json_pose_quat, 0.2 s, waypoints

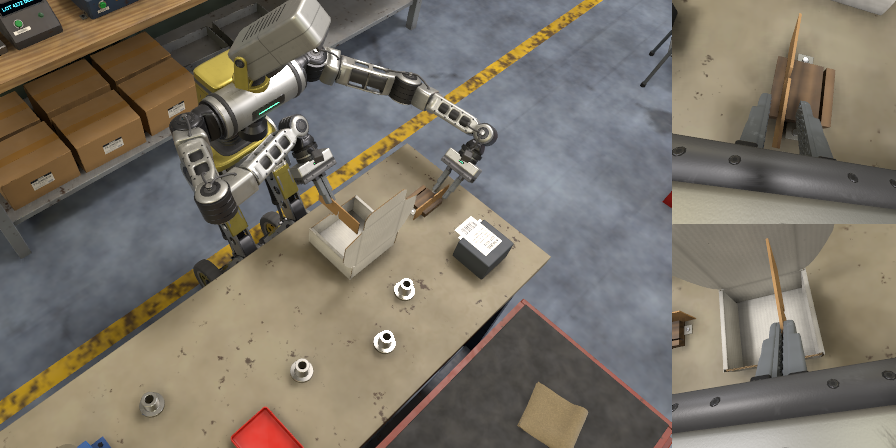R 416 -58 181, 71 -2 -71, -2 -100 0, 2. L 558 291 48, -2 -70 -71, -100 3 0, 28. Base. Camera 1026 -787 1429, -35 45 -82, 71 70 8
{"right": {"position": [0.416, -0.058, 0.181], "rotation": [0.004, 0.924, -0.011, 0.383], "gripper": 0.002}, "left": {"position": [0.558, 0.291, 0.048], "rotation": [0.274, 0.646, -0.662, 0.264], "gripper": 0.028}, "base": [0.000, 0.000, 0.000]}

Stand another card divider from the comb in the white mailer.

{"right": {"gripper": 0.000}, "left": {"position": [0.558, 0.291, 0.049], "gripper": 0.000}}
